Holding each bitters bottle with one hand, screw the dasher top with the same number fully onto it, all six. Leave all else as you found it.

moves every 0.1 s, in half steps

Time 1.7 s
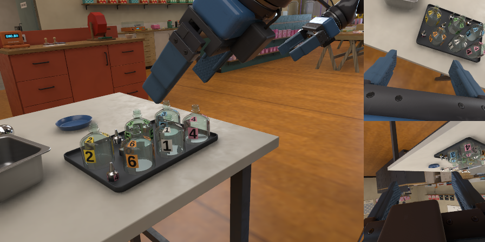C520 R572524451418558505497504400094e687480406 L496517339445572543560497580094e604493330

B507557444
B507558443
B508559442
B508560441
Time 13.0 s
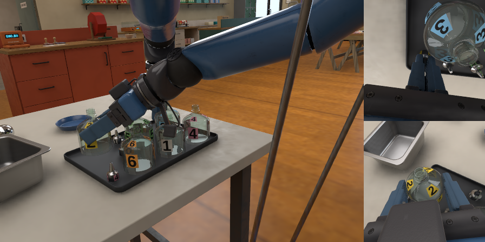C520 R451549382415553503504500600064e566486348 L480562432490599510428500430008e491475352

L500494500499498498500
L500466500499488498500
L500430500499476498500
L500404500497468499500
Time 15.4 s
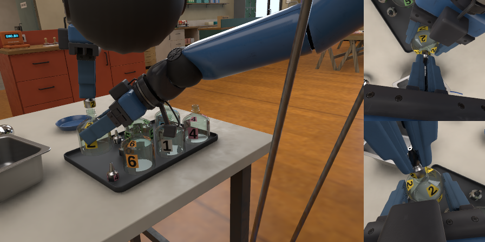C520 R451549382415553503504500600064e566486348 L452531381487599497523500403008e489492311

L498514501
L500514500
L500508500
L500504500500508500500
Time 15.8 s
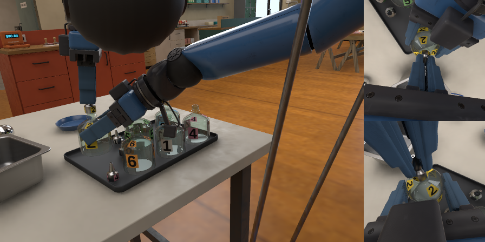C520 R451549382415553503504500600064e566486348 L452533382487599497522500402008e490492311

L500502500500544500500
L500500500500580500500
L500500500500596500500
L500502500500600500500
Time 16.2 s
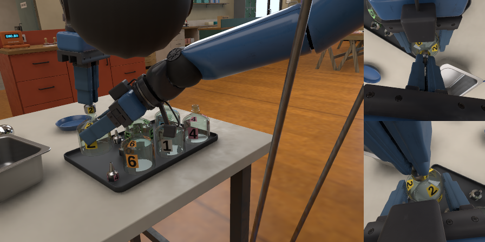C520 R451549382415553503504500600064e566486348 L452533382487599505463500407008e491492308

L501502502500602500500
L501500502500602500500
L503500501500600500500
L502502499500600500500
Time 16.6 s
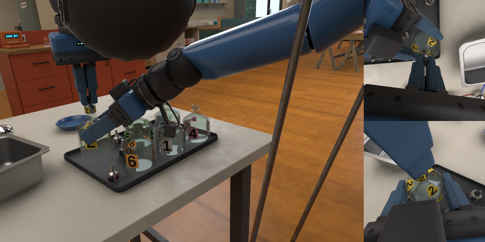C520 R451549382415553503504500600064e566486348 L452533382495599512409500459008e491492305

L502502499500600500500
L502502499500600500500
L502500499500600500500
L502500499500600500500
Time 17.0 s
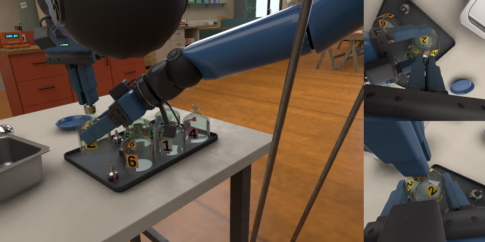C520 R451549382415553503504500600064e566486348 L452533382505599513406501534008e490492307

L502502499500600500500
L500502500502594499500
L500500500502558499500
L500500500501520502500
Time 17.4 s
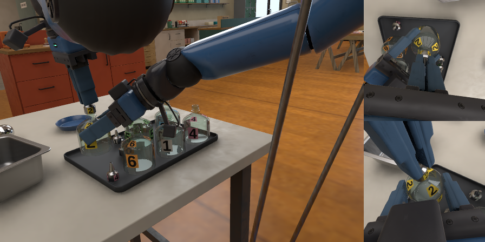C520 R450549382415553503504500600064e566486348 L452534382512599508437501578008e487492310

hold
hold
L500500500500498500523
hold
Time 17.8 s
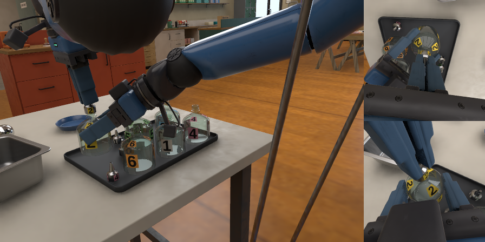C520 R451549382415553503504500600064e566486348 L453533382512599508437501578008e487492310

hold
hold
hold
hold
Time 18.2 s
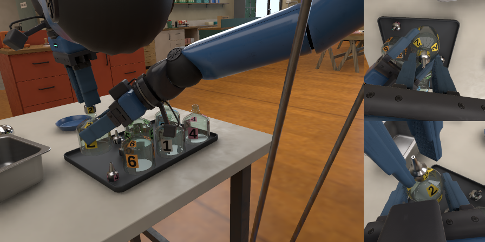C520 R451549382415552503504500600064e566486348 L452534382511599508437501578031e487492310

L501500497501492502500
L500502500499454503500
L500502500497410503500
L498502501496392501500
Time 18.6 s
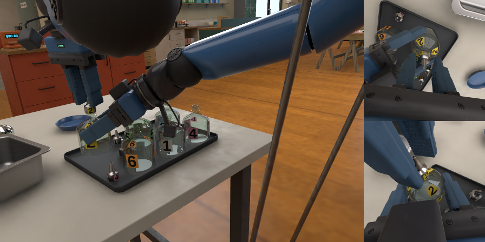C520 R451549382415553503504500600064e566486348 L452534382505599510409500541031e489492308

L499502498496388501500
L500502500494388502500
L500502500494388500500
L498502501495388497500
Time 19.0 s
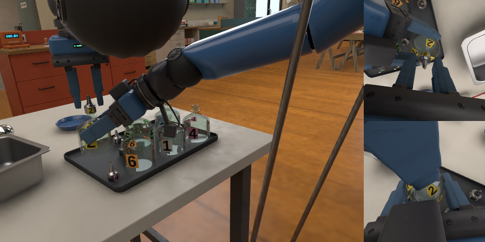C520 R451549382415553503504500600064e566486348 L452535382497600507409500458031e490492308

L497504499497388497500
L499504498497388497500
L501504497497388497500
L502502499499388496500
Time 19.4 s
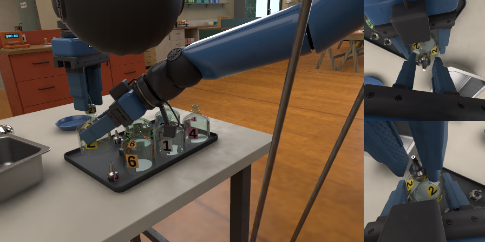C520 R451549382415553503504500600064e566486348 L452536382496600501472500404031e489492310

L500502500501388496500
L499502498501388496500
L501502497501388496500
L502502499501388497500
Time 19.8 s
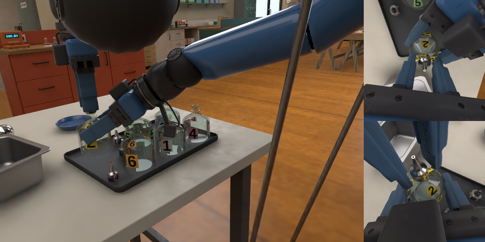C520 R451549382415553503504500600064e566486348 L452536381499600499555500416031e488491312

L502504499501388497500
L502504499502388499500
L502502499502390499500
L502502499500390500500
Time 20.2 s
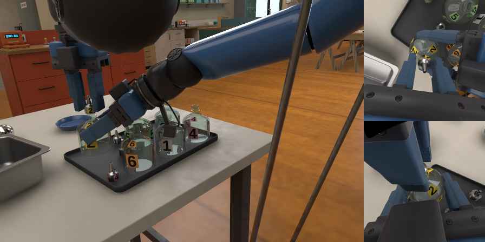C520 R451549382415553503504500600064e566486348 L452537381501600500599499486031e488491311

L499502498500396500469
L500502500500434500500
hold
hold
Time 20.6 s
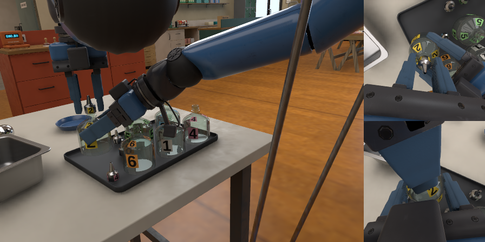C520 R451549382415553503504500600064e566486348 L452538381501600500597499526025e488491311

hold
hold
L500498500500508500500
L499500498500550500500
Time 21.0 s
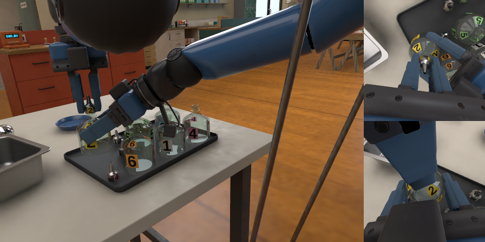C520 R451549382415553503504500600064e566486348 L452538381501600500598499518021e488491311

L499500498500594500500
L500500500500612500500
L500498500500616500500
L500498500502618499500
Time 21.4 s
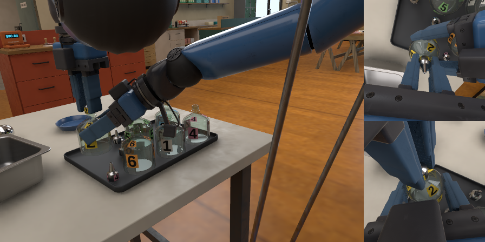C520 R450549382415553503504500600064e566486348 L452538381500600499578500438021e488491311

L500500500502618499500
L500500500500616500500
L500500500500616500500
L500498500500618500500
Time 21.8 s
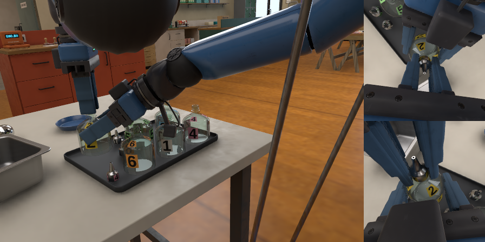C520 R451549382415553503504500600064e566486348 L452538382500600500500500400021e488491311

L500498500500618500500
L500500500499616498500
L500500500499616498500
L501498502502616499500
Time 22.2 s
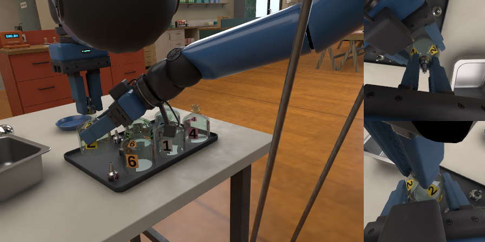C520 R451549382415553503504500600064e566486348 L452538382500600499422500437021e488491312

L501498502502618499500
L502500499500618500500
L502500499500616500500
L502498499499616498500
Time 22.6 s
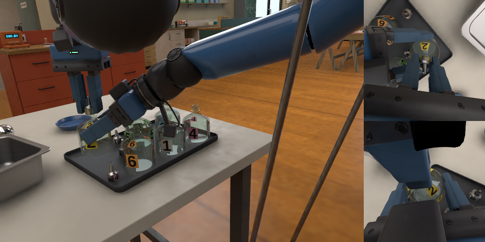C520 R451549382415553503504500600064e566486348 L452538382500600499402500521021e488491311

L500498500499618498500
L502500499501618497500
L502500499501618497500
L502498499500616500500
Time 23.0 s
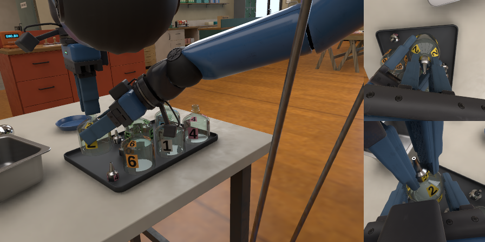C520 R451549382415553503504500600064e566486348 L452538382500600500456500590021e488491311

L502498499500616500500
L502500499500616500500
L499500498500610500500
L499500498499568498500
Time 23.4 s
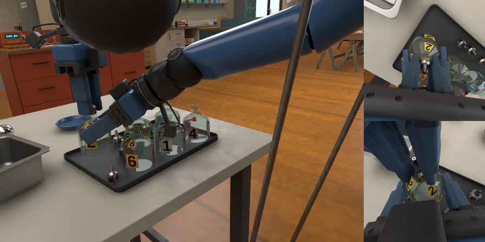C520 R451549382415553503504500600064e566486348 L452538381500600500536500593021e488492311

L500498500499522498500
L500498500500504500500
hold
hold
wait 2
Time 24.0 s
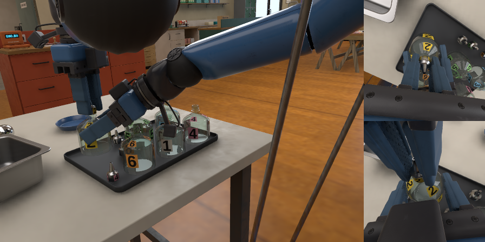C520 R451549382415553503504500600064e566486348 L452538381500600499540501592021e488491311

L500500500500500500510
L500500500500500500507
hold
hold
L502498499
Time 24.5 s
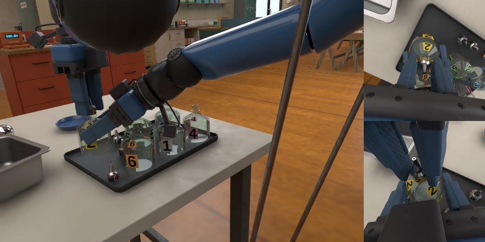C520 R451549382415553503504500600064e566486348 L452538382500600499540501592028e488491311

hold
L502500499500474500500
L500500500500428500500
L500500500500396500500
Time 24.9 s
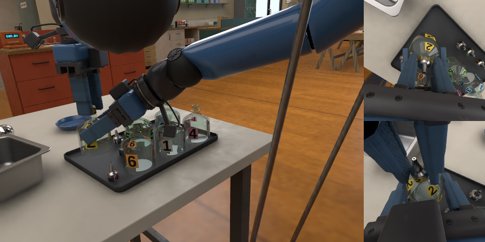C520 R451549382415553503504500600064e566486348 L452538382500600499515501599028e488491311

L500498500500386500500
L500498500500386500500
L500500500500386500500
L500500500500386500500
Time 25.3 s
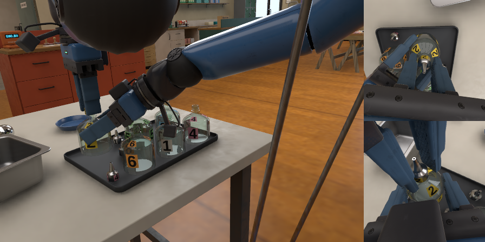C520 R451549382415553503504500600064e566486348 L452538382500600500434500575028e488491311

L500500500500386500500
L500498500498386501500
L500498500498386501500
L500500500500386500500
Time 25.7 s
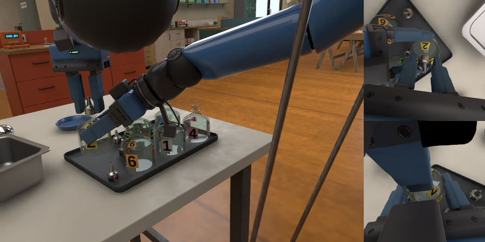C520 R451549382415553503504500600064e566486348 L452538382500600499400500497028e488491312

L500500500500386500500
L499500498500386500500
L499498498500386500500
L499498498500386500500
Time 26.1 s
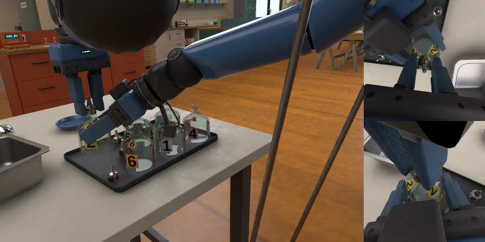C520 R451549382415553503504500600064e566486348 L452538382501600500438500422028e488491311

L500500500500386500500
L500500500500386500500
L499500498498386501500
L501500497498386501500
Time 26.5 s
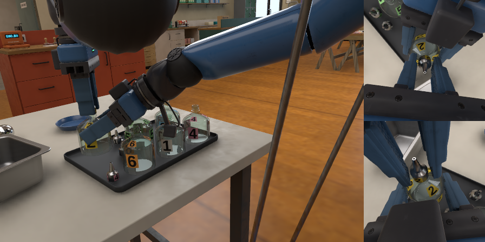C520 R451549382415553503504500600064e566486348 L452538381501600499521499402028e488491311

L502498499500386500500
L502498499501386502500
L500500500501386502500
L502500499500386500500
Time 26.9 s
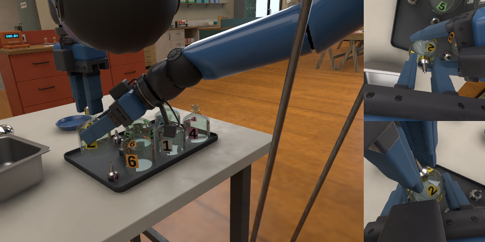C520 R451549382415553503504500600064e566486348 L452538382500600500588500453028e488491311

L501500497500386500500
L500498500500412500472
L500498500500460500500
L500500500500490500500
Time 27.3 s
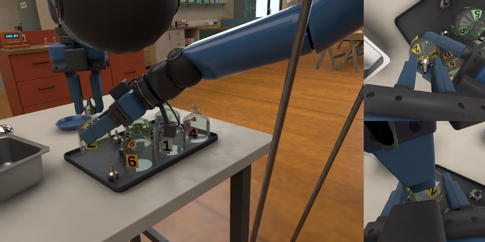C520 R451549382415553503504500600064e566486348 L452538381500600500599500513028e488491311

hold
hold
hold
L500498500500526500500
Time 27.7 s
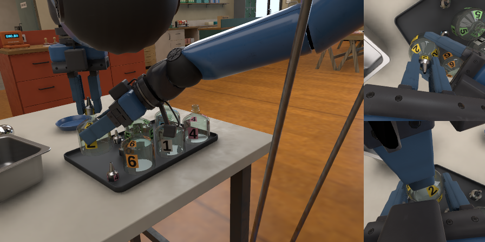C520 R451549382415553503504500600064e566486348 L452538381500600500599500513021e488491311

L500500500500570500500
L500500500500600500500
L500500500500608500500
L500500500500610500500
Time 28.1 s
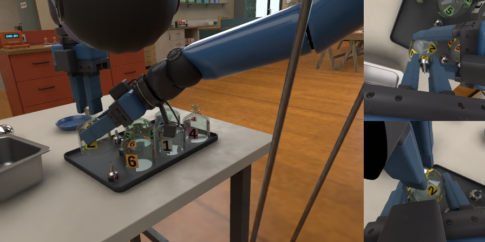C520 R451549382415553503504500600064e566486348 L452538381500600499586500449021e488491311

L500500500502610499500
L500500500502608499500
L500500500500608500500
L500500500500610500500
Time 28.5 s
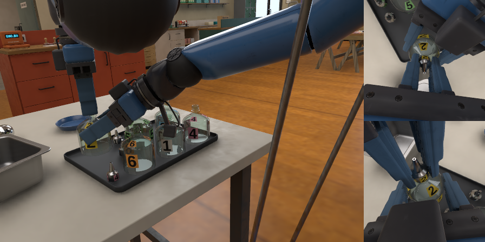C520 R451549382415553503504500600064e566486348 L452539382500600500520500402021e488491311

L500500500500610500500
L500500500500610500500
L500500500500610500500
L500498500499610498500
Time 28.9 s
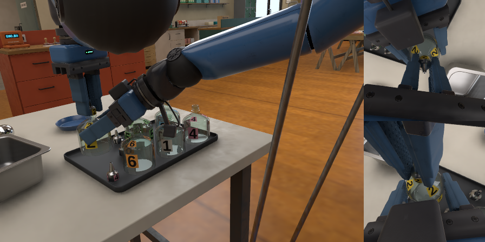C520 R451549382415553503504500600064e566486348 L452539382500600500440500420021e488491311

L500498500499608498500
L501500502500608500500
L503500501502610499500
L502500499502610499500
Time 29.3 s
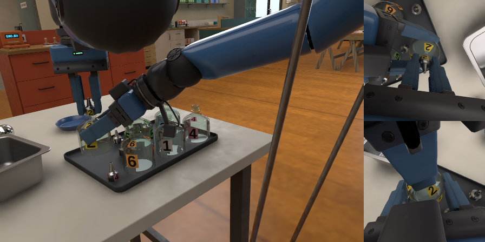C520 R451549382415553503504500600064e566486348 L452539382500600499400500491021e488491311

L502500499500610500500
L502498499500610500500
L500498500499610498500
L502500499499608498500
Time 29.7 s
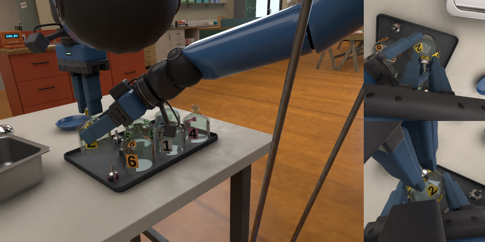C520 R451549382415553503504500600064e566486348 L452539382500600499427500568021e488491311

L502500499500608500500
L502500499500610500500
L499498498499610498500
L499498498499586498500
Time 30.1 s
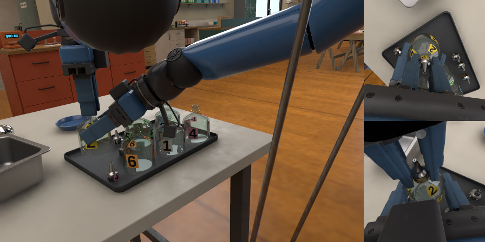C520 R451549382415553504505500600064e566486348 L452539382500600499501501600022e488491311

L502500499500542500500
hold
hold
L500498500
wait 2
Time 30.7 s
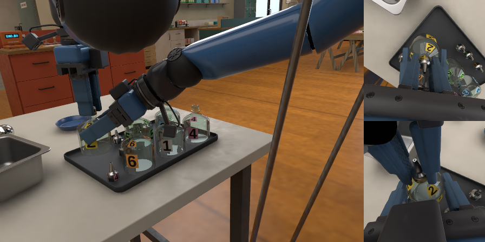C520 R451549382415552503504500600064e566486348 L452539382500600499519501598021e488491311

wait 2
R501498497500500500510
R501498497500500500508 L502498499
hold
R500500500
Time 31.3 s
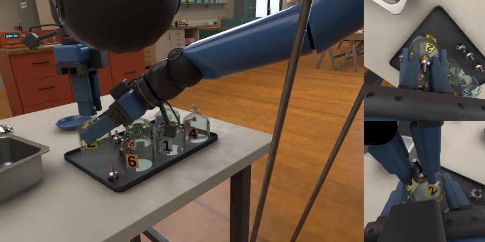C520 R451549382415553503504500600064e567486347 L452539381500600499519501598021e488491311

hold
hold
R506496500 L500506500
R518490498 L499518498
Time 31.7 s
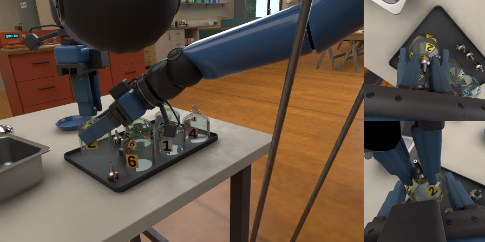C520 R451549382415553503504500600072e567486347 L452539382500600499519501598021e488491311

R527484498 L501524497
R529480499 L501522497
R523484499 L502520499
R512492498 L501518497
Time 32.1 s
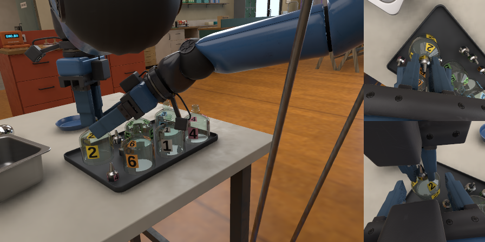C520 R457545381415553503504500600072e574489345 L453545381500600499519501598021e489492311

R502498499 L500512500502500499511
hold
hold
hold
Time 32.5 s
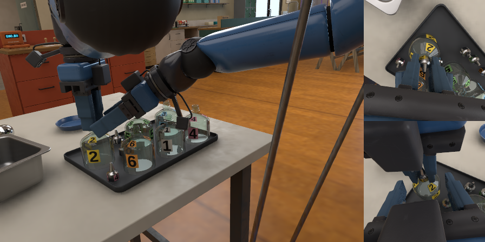C520 R457545381415553503504500600072e574489344 L453547381500600500519500598025e489492310

hold
hold
R514494504500506500500 L503482503500482500500
R535486510499518498500 L509450510500448500500
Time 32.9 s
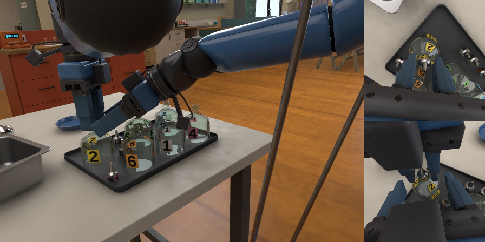C520 R458545382415553505506500600072e576490344 L453545382500600500513500599032e489492310

R549484520501530497500 L525444526498424501500
R550490530501538497500 L547468548498414501500
R548496537499540498500 L563488564500410500500
R546500540500544500500 L564498568500410500500
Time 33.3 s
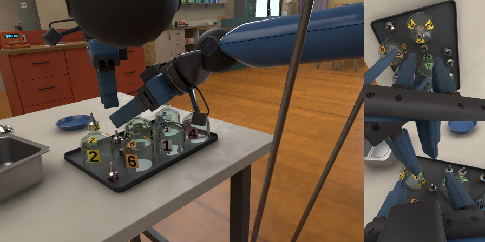C520 R469543388420554527532500595072e585492338 L462537391500600500452500588032e488490317

R545500542501546502500 L558506563500414500500
R538500538501540504500 L539520544500428500500
R529500531501532504500 L522532522501444497500
R516500516501520502500 L509522508501468497500
